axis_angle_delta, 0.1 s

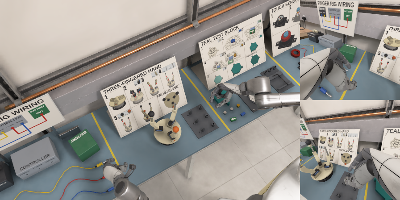R 555 -181 197, 1 64 -77, 100 -1 0, 10, tips 15 32 134, 16 69 136, 7 47 80, -11 43 71. L 611 351 135, 38 -52 -76, -80 -60 0, 27, tips 14 -21 134, 16 -81 136, 7 -47 80, -11 -44 71. Camera 130 446 1407, 44 -27 -85, -59 -81 -5

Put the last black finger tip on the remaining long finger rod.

right position: 0.0 0.0 0.0; gripper: 1.0; thumb: 0.0 0.0 0.0; index: 0.0 0.0 0.0; middle: 0.0 0.0 0.0; ring: 0.0 0.0 -0.1
left position: -1.0 3.2 -3.7; rotation: 0.00 0.01 1.00 8.5; gripper: 2.7; thumb: 0.0 0.0 0.0; index: 0.0 0.1 0.0; middle: 0.0 0.0 0.0; ring: 0.0 0.0 -0.1
